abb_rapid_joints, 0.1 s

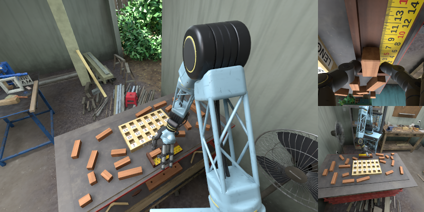R joints -16 31 -7 126 47 46 119, 492 206 60, -27 43 -86, -86 -51 1, 37, tips 0 -31 175, 30 108 170, 0 29 178, -30 108 170. Torso joints 493. Base. Camera 24 202 823, 76 -1 -65, -2 -100 0
MoveAbsJ [-15.6,31.4,-6.9,126.1,46.6,46.0,119.3], vmax, fine, tool0;
g_MoveTo 36.7;
Set_thumb [0.0,-31.1,174.9];
Set_index [30.3,107.8,170.4];
Set_middle [0.0,28.9,177.6];
Set_ring [-30.3,107.8,170.5];
Set_torso [493.2];
Set_base [0.0,0.0,0.0];

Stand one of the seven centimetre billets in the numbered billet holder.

MoveAbsJ [-10.6,36.5,-8.7,122.6,51.0,58.0,109.9], vmax, fine, tool0;
g_MoveTo 37.8;
Set_thumb [0.0,-31.9,175.9];
Set_index [30.3,116.7,163.7];
Set_middle [0.0,29.4,177.8];
Set_ring [-30.3,116.6,163.7];
Set_torso [492.2];
